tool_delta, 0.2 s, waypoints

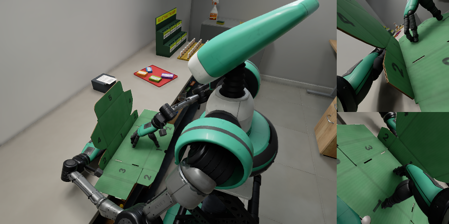R -91 727 631, 0 100 -3, -100 0 2, 96, tips 15 -12 123, 21 106 124, 4 105 125, -13 107 122, -28 104 102. L -287 750 593, 11 88 47, -24 48 -85, 27, tips 49 -107 74, 27 -144 97, 4 -153 102, -18 -145 98, -39 -119 90. Base. Camera 1594, 2 63 77, 100 -3 0

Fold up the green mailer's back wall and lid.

R498499510505500500500t500501500i500500500m499504502r500500500l500500500 L520504507500500501502t507503500i500500500m499500500r500500500l499496495 B500500500
